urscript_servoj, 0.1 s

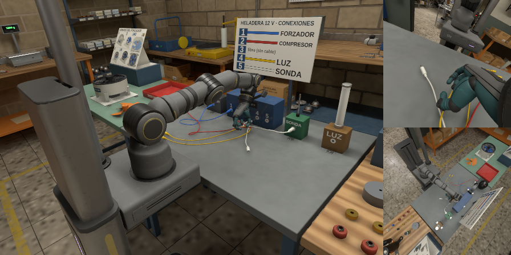R joints 5 77 29 34 150 -113 34, 512 -15 52, -4 -35 -93, -96 26 -6, 12, tips 14 22 90, 14 57 92, 5 36 62. Torso joints 552. Base. Camera -266 -611 573, 56 69 -46, 74 -67 -9
servoj([0.0936, 1.3368, 0.5143, 0.5852, 2.6165, -1.9672, 0.5901])
rq_move(217)
set_thumb([0.014, 0.022, 0.090])
set_index([0.014, 0.057, 0.092])
set_middle([0.005, 0.036, 0.062])
set_torso([0.552])
set_base([0.000, 0.000, 0.0000])

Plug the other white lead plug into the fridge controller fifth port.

servoj([0.2241, 1.3632, 0.6099, 0.6179, 2.6500, -1.9690, 0.7975])
rq_move(216)
set_torso([0.554])
